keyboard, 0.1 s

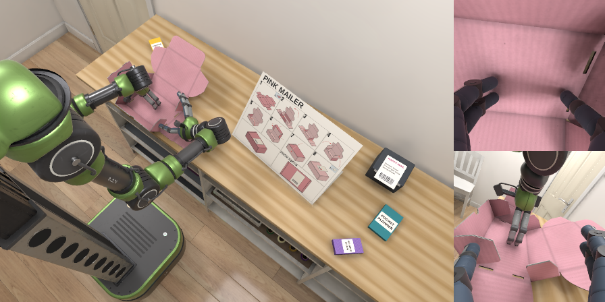R -213 1002 705, -64 11 76, 57 -59 57, 126, tips 0 -75 145, 12 74 147, -12 74 147. L -338 1097 833, 14 98 13, -77 2 64, 80, tips 0 49 145, 12 -48 146, -12 -47 147. Base. Camera 1117, 0 88 47, 100 0 0

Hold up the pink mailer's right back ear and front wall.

R> a5 w9 k4 e2 j7 L> x1
